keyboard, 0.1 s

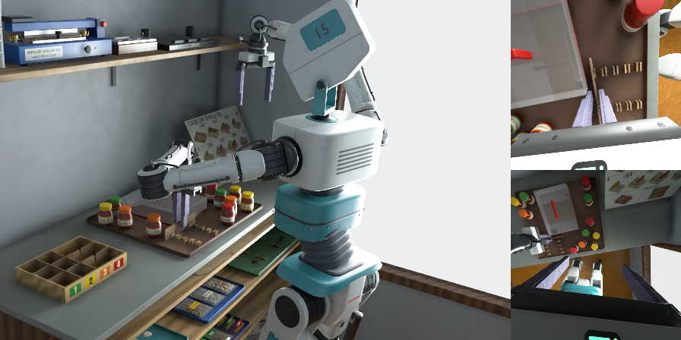R 24 401 1896, 0 100 0, 72 0 69, 128. L -193 791 1674, 0 100 0, 88 0 -48, 16. Base. Camera 1679, 3 33 94, 100 -8 0

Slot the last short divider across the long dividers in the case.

L> x16
